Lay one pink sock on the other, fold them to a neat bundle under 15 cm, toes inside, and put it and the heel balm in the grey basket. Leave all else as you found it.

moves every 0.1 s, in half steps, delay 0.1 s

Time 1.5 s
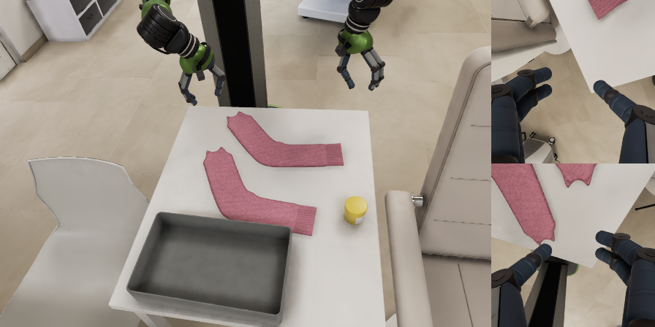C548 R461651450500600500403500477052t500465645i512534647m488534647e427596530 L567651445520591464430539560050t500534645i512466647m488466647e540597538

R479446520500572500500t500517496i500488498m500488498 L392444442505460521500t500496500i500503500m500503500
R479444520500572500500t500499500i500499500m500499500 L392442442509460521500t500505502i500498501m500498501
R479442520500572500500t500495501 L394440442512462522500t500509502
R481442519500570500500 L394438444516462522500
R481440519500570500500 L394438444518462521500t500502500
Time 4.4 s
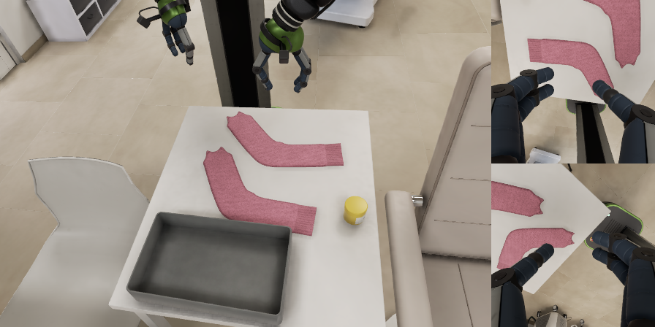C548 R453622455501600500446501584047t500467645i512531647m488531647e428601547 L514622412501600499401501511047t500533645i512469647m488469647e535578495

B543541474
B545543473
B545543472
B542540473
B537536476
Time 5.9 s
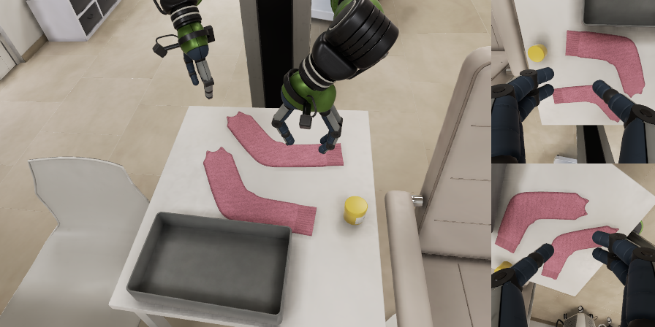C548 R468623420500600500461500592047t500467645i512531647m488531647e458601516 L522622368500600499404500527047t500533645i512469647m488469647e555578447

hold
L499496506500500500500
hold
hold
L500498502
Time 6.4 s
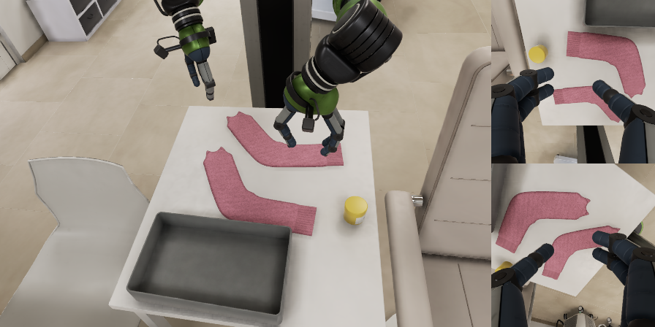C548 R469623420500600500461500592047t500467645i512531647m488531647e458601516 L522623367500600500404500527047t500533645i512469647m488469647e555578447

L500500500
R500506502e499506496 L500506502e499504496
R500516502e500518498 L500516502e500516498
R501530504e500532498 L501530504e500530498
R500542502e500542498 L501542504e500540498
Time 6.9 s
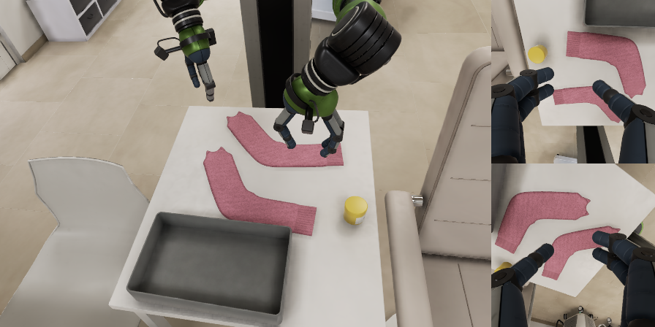C548 R468624420500600500461500592047t500467645i512531647m488531647e458602516 L522624367500600500404500527047t500533645i512469647m488469647e555579447

R500554502e500548500 L500554502e500546498
R500558502e500550500 L500558502e500548498
R500558502e500550500 L500556502e500548498
R500552502e500550498 L500550502e500548498
R501550504e500550498 L500548502e499548496
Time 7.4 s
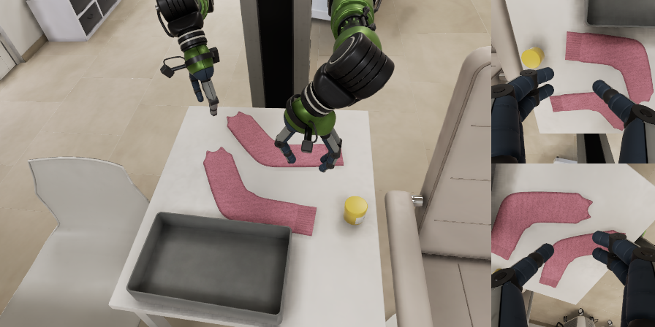C548 R469636420500600500461500592047t500467645i512531647m488531647e458612516 L522636367500600500404500527047t500533645i512469647m488469647e555590447

R501548504e500550498 L500548502e499548496
R500546502e499550496 L500546502e499548496
R500546502e499550496 L500546502e500548498
R500548502e499550496 L500546502e500548498
R498548502e499550496 L500548502e500548498
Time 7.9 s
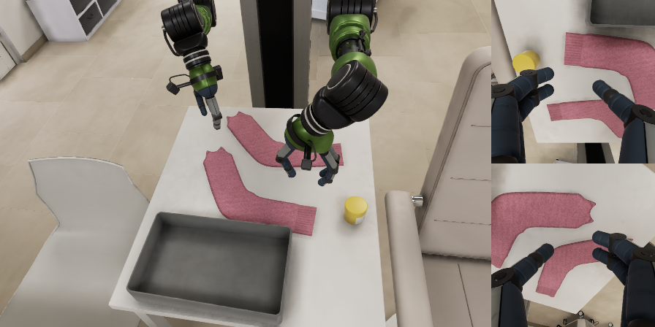C548 R469647420500600500461500592047t500467645i512531647m488531647e458624516 L522647367500600500404500527047t500533645i512469647m488469647e555602447

R498550502e500550498 L501550504e500548498
R500548502e499550496 L501548504e500548498
R500548502e499550496 L500548502e500548498
R500550502e499550496 L500548502e499548496
R500550502e500550498 L500548502e499548496
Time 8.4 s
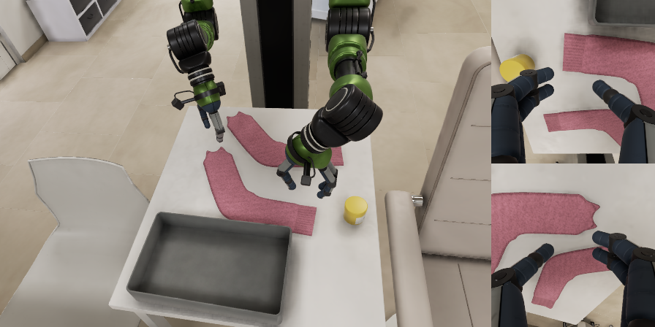C548 R468659420500600500461500592047t500467645i512531647m488531647e458635516 L522659367500600500404500527047t500533645i512469647m488469647e555613447

R500546502e499550496 L498544502e499546496
R500536502e501548492 L498536502e499546496
R500524502e501536492 L500524502e499534496
hold
L500502502
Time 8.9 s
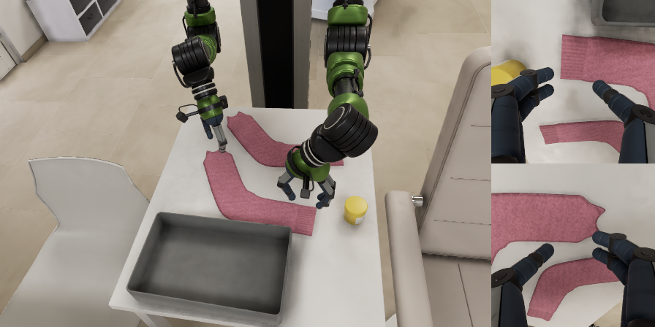C548 R468669420500600500461500592047t500467645i512531647m488531647e458646516 L522669367500600500404500527047t500533645i512469647m488469647e555624447

hold
hold
hold
R500502500t500501500i500499500m500499500 L500502502t500499500i500501500m500501500
R496512501t500505500i500495500m500495500 L498512500t500495500i500505500m500505500
R494526501 L496526501
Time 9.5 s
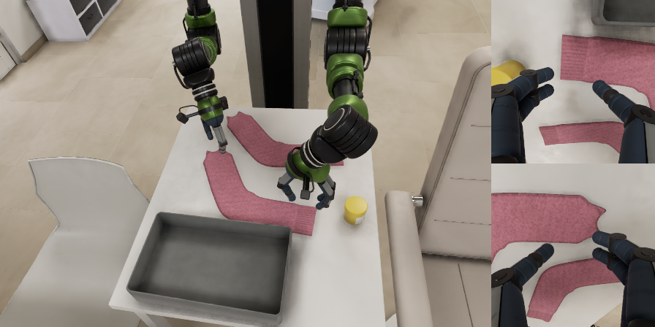C548 R469669420500600500461500592047t500467645i512531647m488531647e458647516 L522669367500600500404500527047t500533645i512469647m488469647e555624447

R490540502t500505500i500495500m500495500 L492538499t500495500i500505500m500505500
R490548502t500501500i500499500m500499500 L492546499t500499500i500501500m500501500
R488552502t500507498i500495499m500495499 L492550499t500493499i500506499m500506499
R488552502t500502500i500498500m500498500 L492550499t500497500i500502500m500502500
R490546502t500507499i500494499m500494499 L492546499500502500500t500493499i500505499m500505499
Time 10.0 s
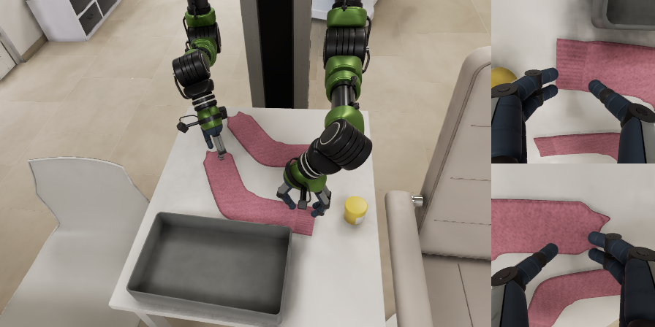C548 R467678420500600500460500592035t500473645i512526646m488526646e458647518 L521678367500600500404500527035t500527645i512474647m488474647e554624447

R492540501t500498501i500501500m500501500 L492538499t500501500i500499500m500500501
R494526501500502500500t500499501i500500501m500500501 L496524501i500499500m500499500
hold
L500502502m500499500
Rt500499500i500501500m500501500
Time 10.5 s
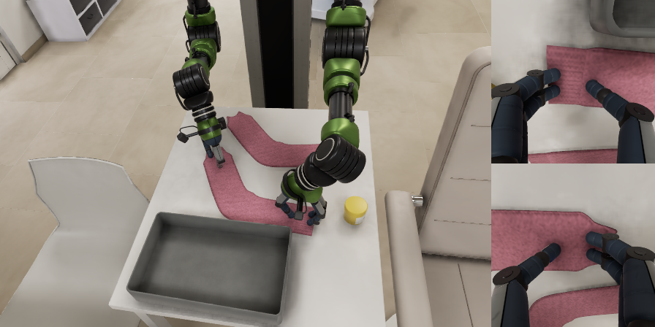C548 R465685419500600500461500592030t500476645i512523647m488523647e457647520 L519685366500600500404500528031t500524645i512476646m488477646e554623446

Lt500501501
Rt500498500 Li500499501
R500502502
L500502502
R500504502i500502500 L500504502
Ri500501500 Lt500500501i500501500
R500504500t500504500i500496500m500496500 L498504502t500495500i500505500m500504500
R502504498 L496504503
R503504495m500496500 L494504503t500494500i500505500m500505500
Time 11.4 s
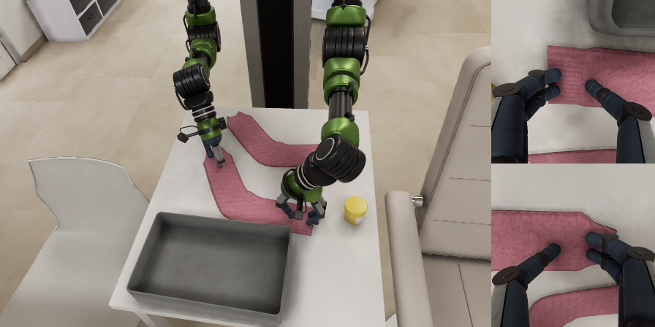C548 R465685419500600500461500592028t500477645i512522646m488522646e457647520 L519685366500600500404500528027t500522646i512479647m488478646e554623446

R503504493t500504500i500496500m500496500 L493504505t500495500i500505500m500505500
R503502493i500496500m500496500 L493504505t500495500i500505500
R505502493t500503501m500496501 L493504505t500495500i500505500m500505500
R505504493t500503501i500496501m500496501 L493504505t500495500i500505500m500504500
R505504493t500503501i500496501m500496501 L491504506t500495500i500505500m500504500
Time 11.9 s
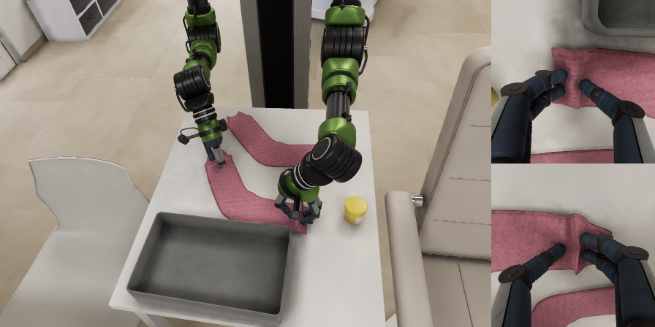C548 R466685417500600500461500592016t500483645i512517646m488517647e457647518 L517685367500600500404500528013t500515645i512485646m488484646e553623446

R505504493t500504500i500496500m500495500 L491506506t500495500i500505500m500504500
R505504493t500504500i500495500m500494500 L491506506t500495500i500505500m500504500
Rt500504500i500495500m500494500 Lt500496500i500505500m500504500
Rt500503501m500495500 Lt500496500i500505500m500504500
R502504500t500503501i500495500m500495500 Lt500496500i500505500m500504500
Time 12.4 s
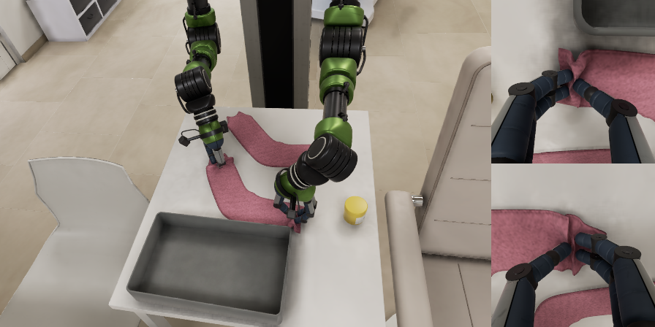C548 R466685416500600500461500592003t500490645i512510646m488509647e458647517 L516685367500600500404500528000t500508645i512492647m488490646e552623446

Rt500504500i500495500m500495500 Lt500495500i500505500m500504500
Rt500505500i500495500m500495500 Lt500500499i500503500m500505500
Rt500501500i500495500m500494500 L501506504t500500499i500501499m500505500
R500500502i500494500 L501502504m500506499
R501486504i500493499m500498499 L499488504m500506500
R501470504t500510496i500494497m500493496 L501470506t500498499i500502499m500502499
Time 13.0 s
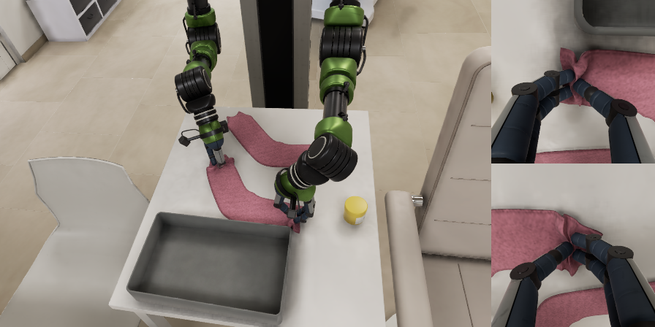C548 R466685416500600500461500592000t500491646i512506648m488505648e458647516 L516685367500600500404500528000t500509646i512493647m488494647e552623446

R504456512500498500500t500520491i500488493m500486493 L506456513500498500500t500488494i500510496m500509495
R510454523498496500500t500527484i500482489m500480489 L515452528t500479489i500517492m500516491
R519468542500494500500t500526484i500480489m500480489 L527466552500494500500t500475485i500519490m500520489
R525484557500492502500 L538482573500492500500t500476486
R529494566500490502500 L546496586500490500500
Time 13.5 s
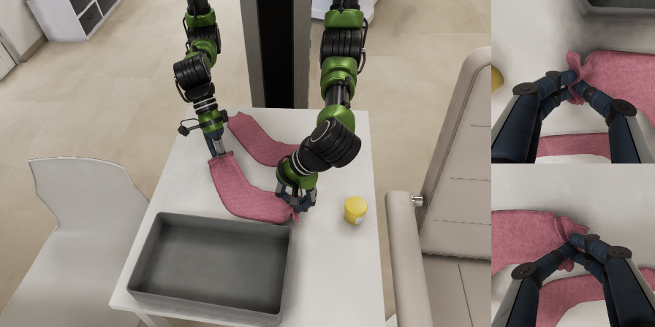C548 R468677419500600500459500591000t500494645i512504647m488502646e458647518 L518677372500600500404500527000t500507645i512496646m488495647e554628452

R529498570500490500500 L549498589500490500500
R530500572500490500500t500523486 L549500591502488500500
R529500570500490500500 L547500590502488500500
R529500570502490500500 L547500590502490500500
R529500570502488500500 L549500589500490500500
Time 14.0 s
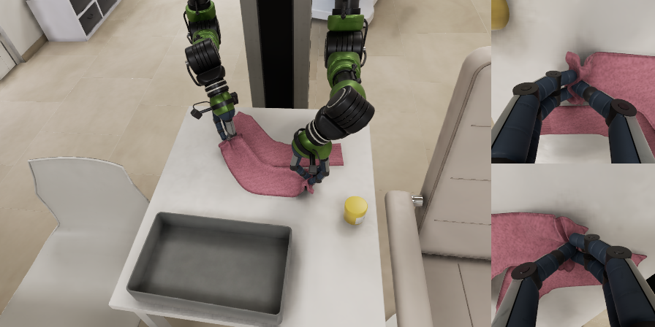C548 R475677434499600500452500588000t500495645i512504647m488502646e457647532 L529677391500600500402500518000t500507645i512496646m488495647e560640471

R529500570500488500500 L549500589500490500500
R527500571500490500500 L549502589502490500500
R527502567500490500500 L544502586502490500500
R524510559502492500500 L538510575502490500500
R517526542502494500500 L524524551
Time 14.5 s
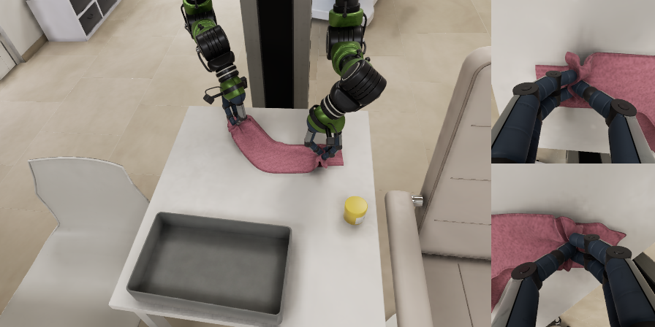C548 R481677450499600500445500584000t500495645i512504647m488502646e453645545 L540677411499600500401499510000t500507645i512496646m488495647e565646492

R510536523 L511536529
R504538510500498498500 L498538512
R501528504t500522487i500482490m500482490 L493530505t500478487i500517491m500518490
R499516504t500512493i500491494m500492494 L496516503t500488493i500508495m500509494
R497506507t500501498i500500498m500501498 L502504502t500499498i500499499m500499498
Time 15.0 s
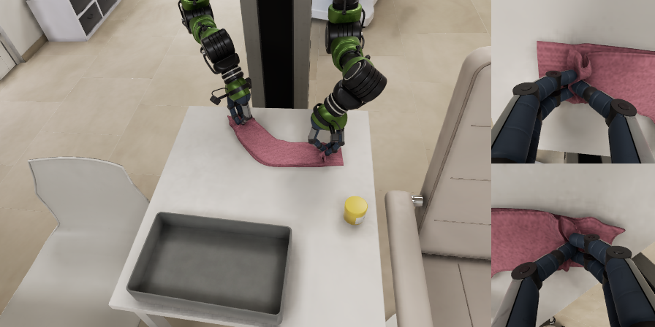C548 R484683455500600500443500582000t500495645i512504647m488502646e450644551 L542684418500600500400500507000t500507644i512496646m488495647e566647501

R495502509t500486501i500513500m500513500 L506500501t500514501i500485501m500486500
R495500509t500492502i500507501m500508501 L508500501t500508502i500491502m500492501
R495500509t500484502i500516501m500516501 L508498501t500515502i500484501m500485501
R495498507t500490501i500507500m500507500 L508498501t500507501i500492501m500493501
R495498509t500485500i500509500m500510500 L508498501t500511500i500489500m500492500
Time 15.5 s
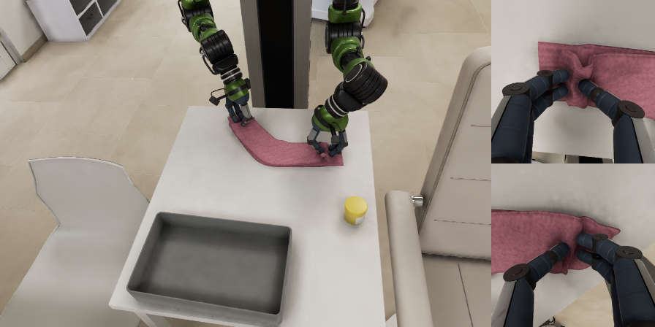C548 R483684457500600500443500582011t500485645i512514647m488513646e450643553 L543684418500600501400500507014t500516645i512485646m488485646e566647501

R495498509i500504500m500504500 L508498501i500492500
R495498509t500489499i500505500m500506500 L509498503t500508500i500492500m500495500
R495498507t500491500i500505500m500505500 L509498503i500496500m500495500
R495498507t500494500 L509500503t500501500i500499500
R495498507t500501500 L508496501498500498500t500501500i500499500m500496500
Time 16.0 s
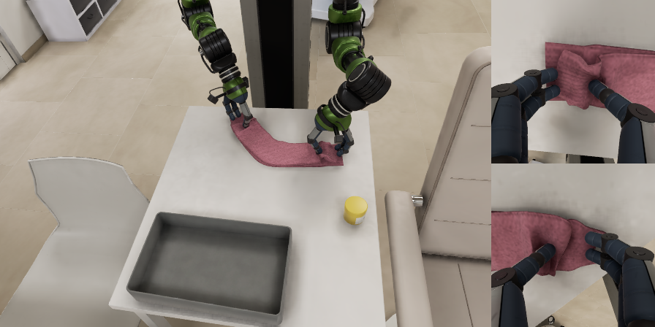C548 R482684458500600500443500582038t500468645i512524647m488523646e450643555 L545684418500600501400499507037t500528646i512473647m488476647e566647501

R497500507t500505500 L506486501494500499500
Rt500506500 L504476501492500499500
Rt500505500 L503472504490500500500
L503474504490500500500
L500482502
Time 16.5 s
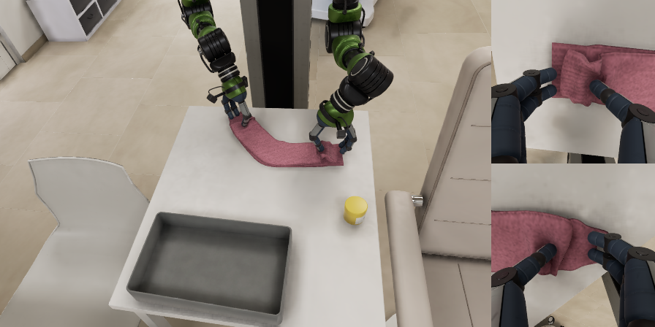C548 R481684459500600500443500582037t500471645i512526647m488526646e450642556 L546681418500600496400500508040t500529646i512472647m488472647e566647502

L500492502
hold
hold
hold
R500502502
R500506502
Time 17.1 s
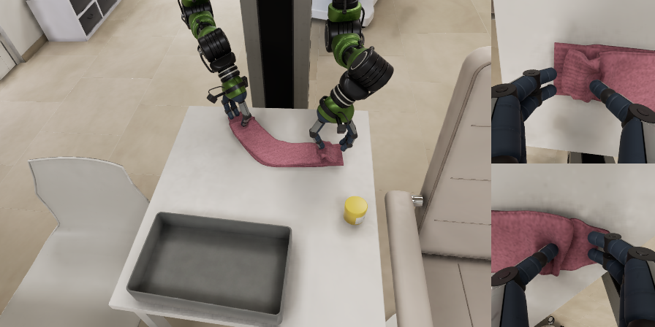C548 R481684459500600500443500582036t500473645i512526647m488526646e450642556 L547679418500600493400501508040t500529646i512472647m488472647e566647503

R500508502
R500508502
Rt500500501
Rt500504501i500495500m500495500
R502504500
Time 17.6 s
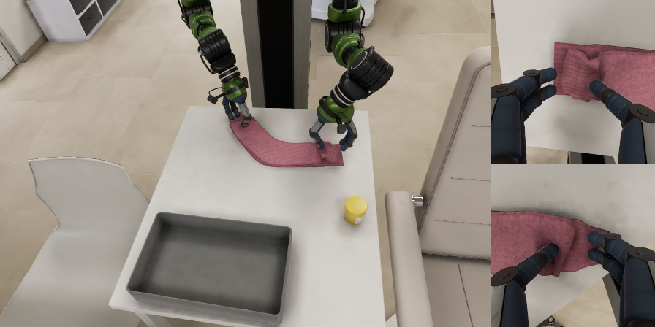C548 R481685459500600500443501582035t500474645i512526647m488526646e450642556 L547679418500600493400501508040t500529646i512472647m488472647e566647503

R504504497t500504500i500495500
R504506497t500505500i500495500m500495500
R504504497t500505500i500495500m500495500
R503504495t500504500i500495500
R505504495t500504500i500495500m500495500
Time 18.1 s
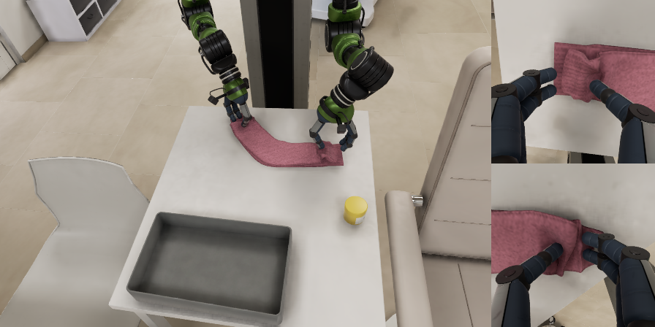C548 R482685458500600499443501582021t500480645i512518647m488518646e450643555 L547679418500600493400501508040t500529646i512472647m488472647e566647503

R505504495t500504500i500495500m500495500
R503504495t500504501i500495500m500495500
R503504495t500503501i500494500m500495500
R504504497t500503501i500494500m500495500
R506504497t500504501i500494500m500495500
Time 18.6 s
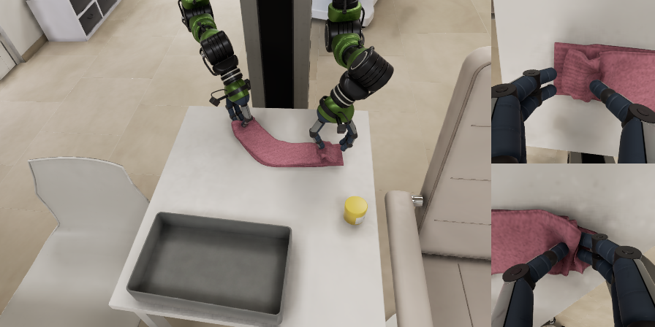C548 R483685456500600500443500582008t500487645i512511647m488512647e450643553 L547679418500600493400501508040t500529646i512472647m488472647e566647503

R503504495t500504501i500494500m500495500
Rt500505500i500494499m500494499
Rt500505500i500493499m500493499
R500506502t500500499i500492499m500492499
Rt500505497i500493497m500494497
Rt500514494i500487494m500487494
Rt500523488i500481489m500481490
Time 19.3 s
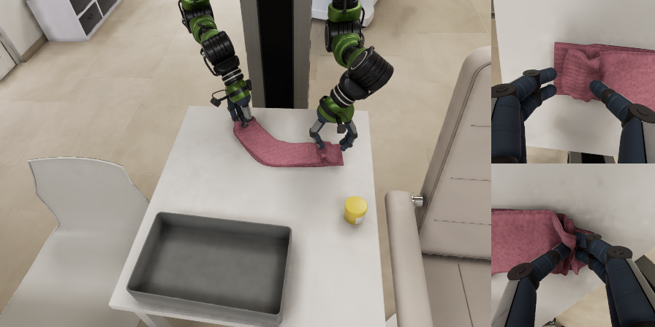C548 R484685455500600500443500582001t500489645i512507648m488508648e450644551 L547679418500600493400501508040t500529646i512472647m488472647e566647503

Rt500527485i500478488m500478489
hold
R502498500500498502500 L502488498498498500500
R508488497500496502500 L503470491498496500500
R517472491500492500500 L505450483496492501500
R522458484500488500500 L508434476496490501500
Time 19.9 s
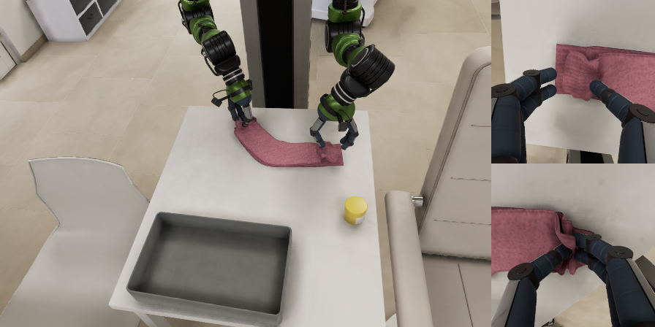C548 R484684455499600500441500581000t500492645i512506647m488507647e450644550 L547676417500600492400501506040t500529646i512472647m488472647e566647502

R525452482500486500500 L510426476496490499500
R527450481500484500500 L510422474494488499500
R531450479500482500500 L512422472492488499500
R538452474502478500500 L513424466492486499500
R549458466502472500500 L514432459494484499500
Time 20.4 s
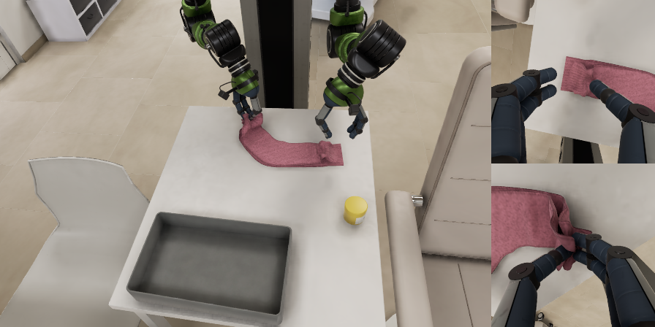C548 R491673450499600500432500573000t500492645i512506647m488506647e452646541 L549659410501599488400501497040t500529646i512472647m488472647e566646494

R562466456502466500500 L515444453496480501500
R569476448500462500500 L518460448498478500500
R574484446500458498500 L518474447500478500500
R574490446500458498500 L518484448500480500500
R576494445500458498500 L516488449500480500500
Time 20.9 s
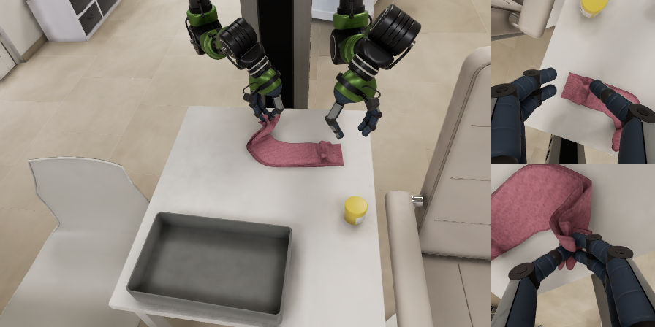C548 R505667439499600501414499551000t500492645i512506647m488506647e459647522 L553649399503599486402501481040t500529646i512472647m488472647e567644481

R574500446500458498500 L517490453498480500500
R573506448499458496500 L515490455498480498500
R567514451499462494500 L512492462496484499500
R560520456499466492500 L509494470498488500500
R553530461499470492500 L507494479498490500500
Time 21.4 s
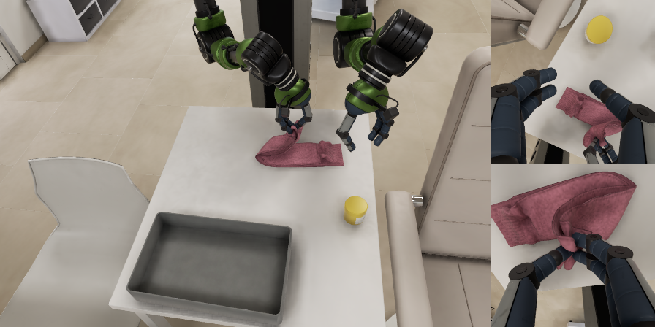C548 R522669426501600501402501522000t500493644i512506647m488506647e468644504 L557647388505599486406501467040t500529646i512472647m488472647e567641473

R547536464498472490500 L506496485498492500500
R544542469498474488500 L502498488
R540542469498476486500 L502498489498496498500
R529540479498482486500 L501498494
R514534488498490486500 L500498498
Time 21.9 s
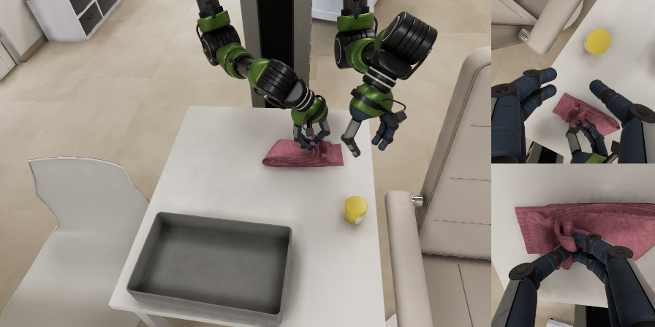C548 R533678418509600501400509501000t500493644i512506647m488506647e473641494 L558647384506599485407500462040t500529646i512472647m488472647e568640471

R501524496498496488500t500519489i500483490m500485491
R494512501499498492500t500503497i500499496m500500497
R490502502t500485501i500516499m500517500
R488498502t500479502i500520500m500520501
R488498502t500477502i500521501m500522501
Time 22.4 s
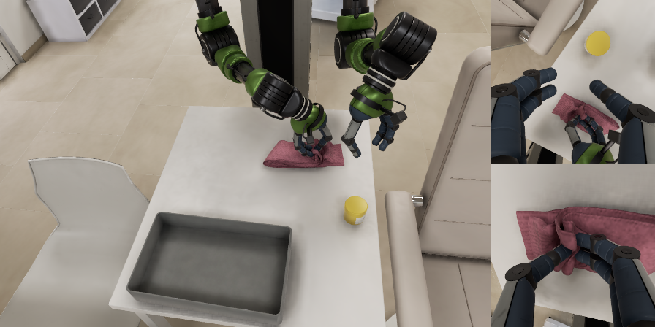C548 R533682417515599501401515497010t500486644i512513646m488513646e472641494 L558647384507599485407501462040t500529646i512472647m488472647e568640471

R488498502t500487500i500511500m500511500
R488496502t500497500i500505500m500504500
R488494502
R488486502m500499500
R484476501
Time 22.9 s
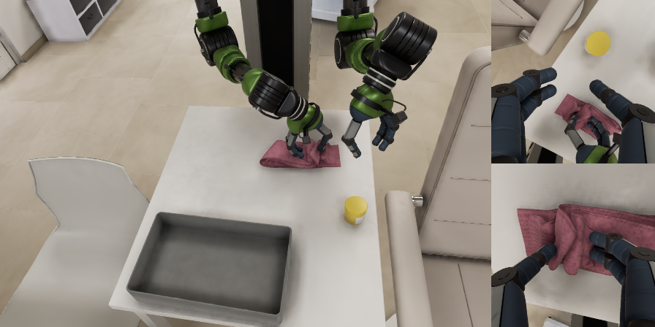C548 R531681417515599501401515497039t500471646i512528646m488528647e471641494 L558647384507599485407501462040t500529646i512472647m488472647e568640471

R476464502500502500500i500499500
R468458503500506500500i500499500
R453462508500516502500
R435474510500526502500
R419486513500536502500
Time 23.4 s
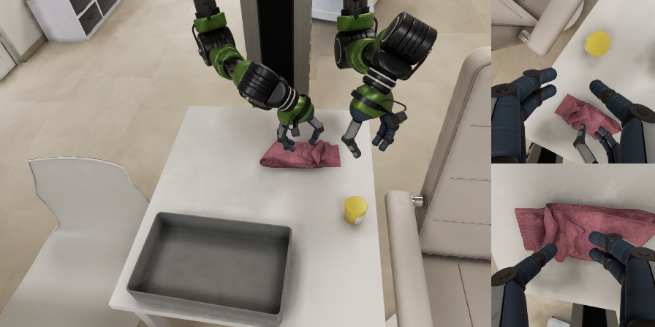C548 R524673417515599500401515503038t500472646i512527646m488527647e469642496 L558647384507599485407501462040t500529646i512472647m488472647e568640471

R413494514500540502500
R419496515500538502500
R435498512500532502500
R457498509500520502500
R479500505500510502500
